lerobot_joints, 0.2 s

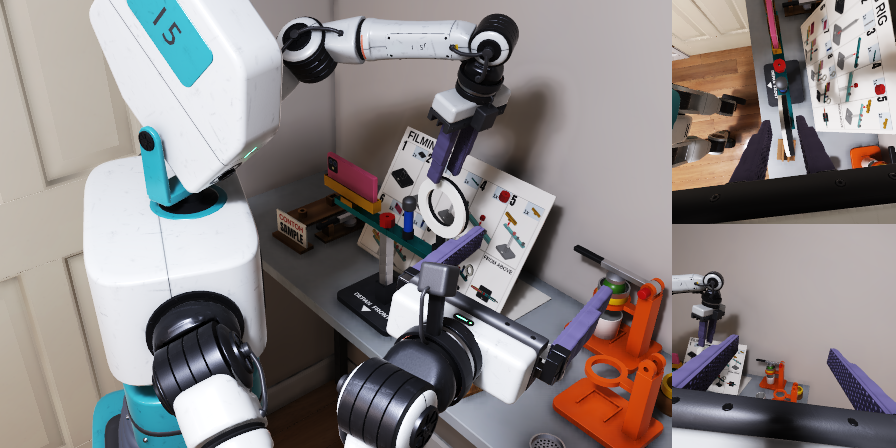R joints 23 58 52 122 -73 83 6, 381 -349 542, 80 59 -7, 58 -81 -11, 128. L joints 128 7 -119 53 -56 112 149, 509 157 381, -12 29 -95, 93 37 -1, 35. Torso joints 393. Base. Camera 32 -885 976, 22 82 -53, 96 -27 -2
{"right_j1.pos": 22.8, "right_j2.pos": 58.5, "right_j3.pos": 51.5, "right_j4.pos": 122.1, "right_j5.pos": -73.3, "right_j6.pos": 83.0, "right_j7.pos": 5.9, "right_grip.pos": 100, "left_j1.pos": 128.0, "left_j2.pos": 6.6, "left_j3.pos": -119.0, "left_j4.pos": 53.4, "left_j5.pos": -55.7, "left_j6.pos": 112.0, "left_j7.pos": 148.5, "left_grip.pos": 28, "t1.pos": 392.9, "forward.pos": 0.0, "left.pos": 0.0, "turn_left.pos": 0.0}

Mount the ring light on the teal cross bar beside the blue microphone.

{"right_j1.pos": 22.8, "right_j2.pos": 58.4, "right_j3.pos": 51.6, "right_j4.pos": 122.1, "right_j5.pos": -73.3, "right_j6.pos": 83.1, "right_j7.pos": 6.0, "right_grip.pos": 100, "left_j1.pos": 133.2, "left_j2.pos": 8.9, "left_j3.pos": -120.3, "left_j4.pos": 61.0, "left_j5.pos": -53.3, "left_j6.pos": 111.0, "left_j7.pos": 147.3, "left_grip.pos": 28, "t1.pos": 392.9, "forward.pos": 0.0, "left.pos": 0.0, "turn_left.pos": 0.0}
